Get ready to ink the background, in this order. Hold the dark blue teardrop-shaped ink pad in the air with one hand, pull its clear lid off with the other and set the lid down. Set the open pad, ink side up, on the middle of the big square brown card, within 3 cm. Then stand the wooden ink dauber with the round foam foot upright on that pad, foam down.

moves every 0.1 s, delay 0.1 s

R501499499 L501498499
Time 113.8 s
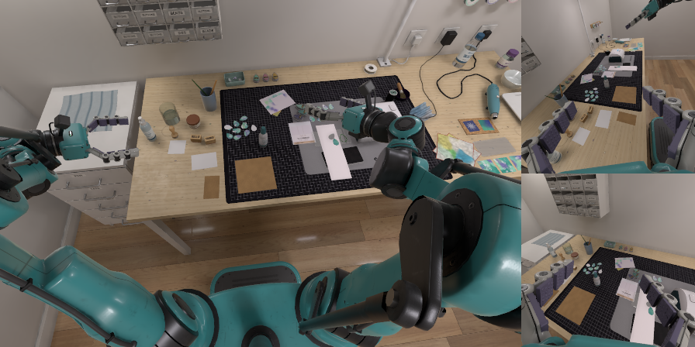C561 R545634382451542576587524543116e546547259 L412640357583537542547494412116e421559273

R501500499 L501500499
R501505499e501507502 L501505499e499508501
R501512499e501515501 L501513499e499515501
R501521499e501523502 L500521499e499523501
R500528499e502527505 L500528499e498528502
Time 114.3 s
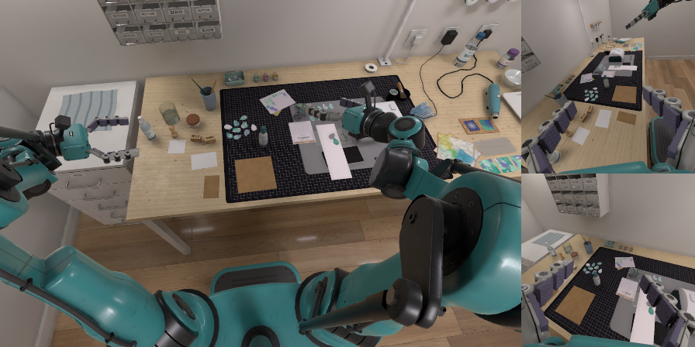C561 R545635382451542576587524543116e546547260 L412641357583537542547494412116e421559274

R500531499e503528507 L500531499e497530503
R500530499e502528506 L501530499e498530503
R501528499e501528503 L501527499e499529502
R501527499e501528502 L501526499e500529501
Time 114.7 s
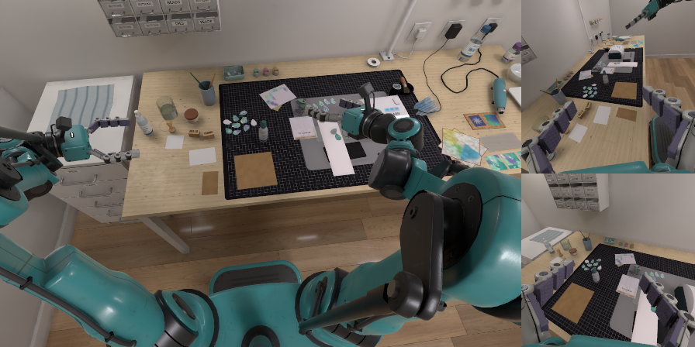C561 R545636382451542576587524543116e546547261 L412642357583537542547494412116e420560274

R501526499e501528501 L501526499e500529501
R501528499e501528503 L501527499e499529501
R501527499e501528502 L501527499e499529501
R501526499e500528501 L500526499e500528501
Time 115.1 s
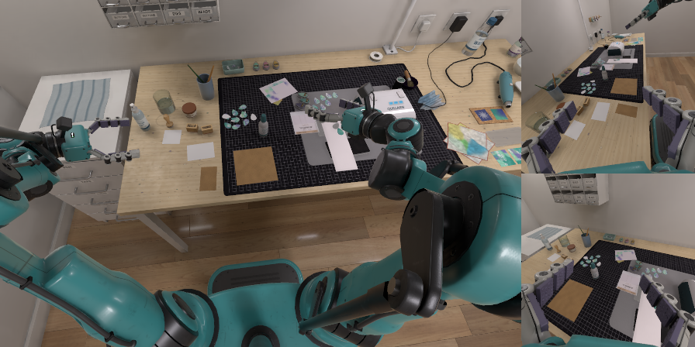C561 R545636382451542576587524543116e546547261 L412642357583537542547494412116e420560274

R501525499e500528500 L500525499e500528501
R500526499e500528501 L500526499e500528501
R500526499e500528501 L501526499e500528501
R500523499e499528498 L501523499e501527499
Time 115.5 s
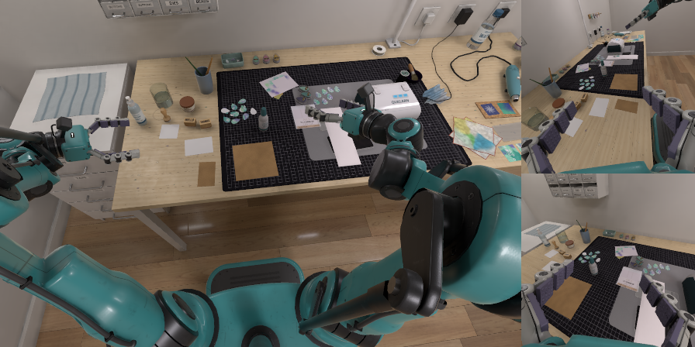C561 R546636382451542576587524543116e546547261 L412642357583537542547494412116e420560274

R501517499e498525495 L501516499e503523498
hold
hold
hold
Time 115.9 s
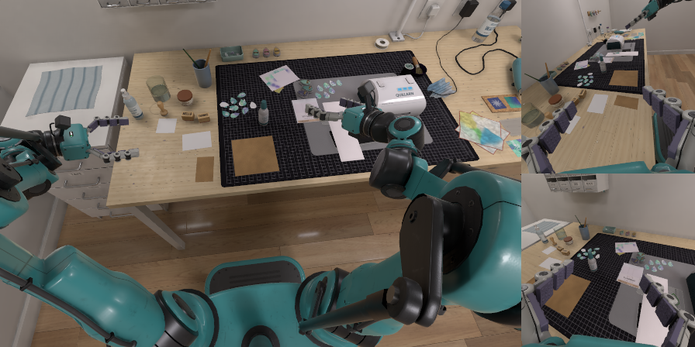C561 R545634382451542576587524543116e546546259 L412640357583537542547494412116e421559273

hold
L506501502503502503460
L512501506506505507460
L519501509510508511460
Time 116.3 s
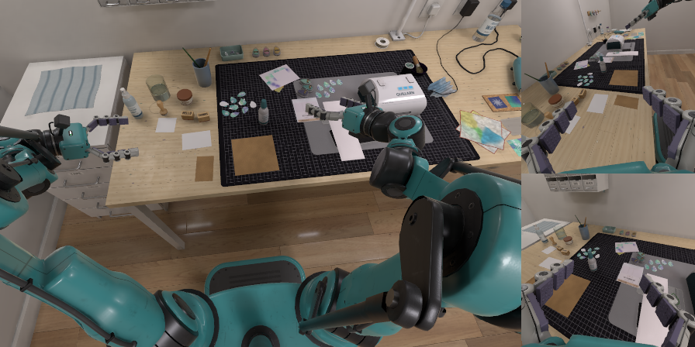C561 R546634382451542576587524543116e546546259 L412640358583537542547495412116e421559273

L524501512512510513460
L527501513514511515474
L527501514515512516500
L528502514515512516500
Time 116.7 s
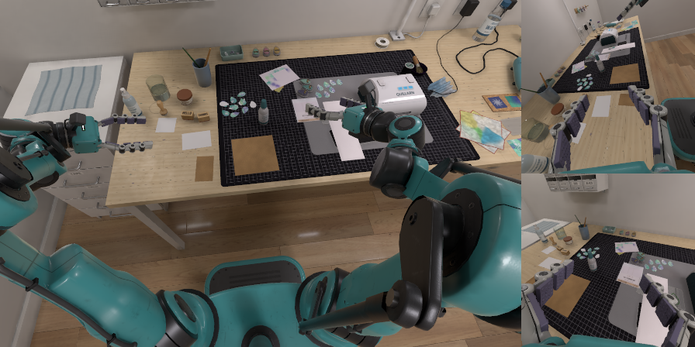C561 R545634382451542576587524543116e546547259 L419641361582543538537511408076e425558274

L528502514515512516500
L528502515515512516500
L528501515515512516500
L528502515515512516500
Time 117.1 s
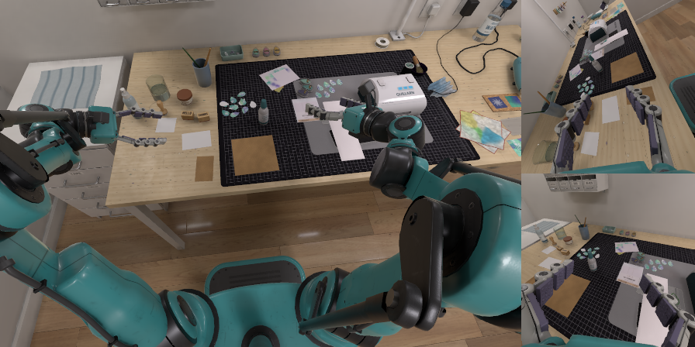C561 R545634382451542576587524543116e546547259 L428642366578551535520532407068e431556274

L528502515515512516500
L528501515515512516500
L528501514515512516500
L528501514515511516500
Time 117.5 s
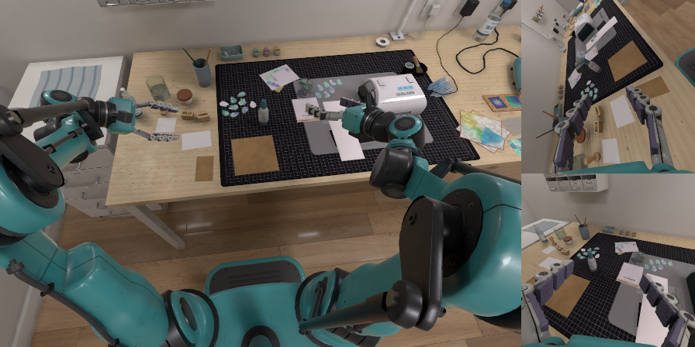C561 R545634382451542576587524543116e545546259 L437643372573559534501549413068e436554273

L528501514515511516500
L527502515515512516500
L527502515515512516500
L527502515515512516500
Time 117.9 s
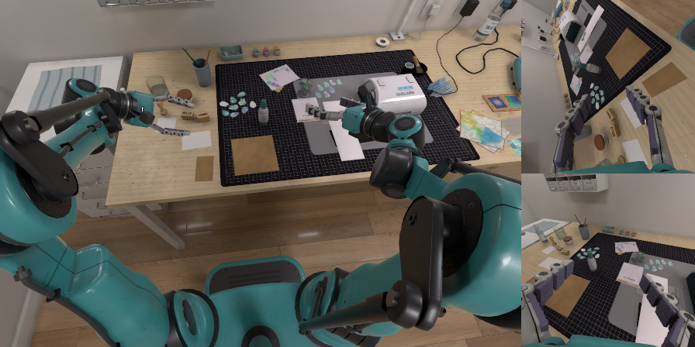C561 R545634382451542576587524543116e545547259 L445644377566566535480560423068e441552272

L528501515515512516500
L528501515515512516500
L528501515515512516500
L527501515515512516500
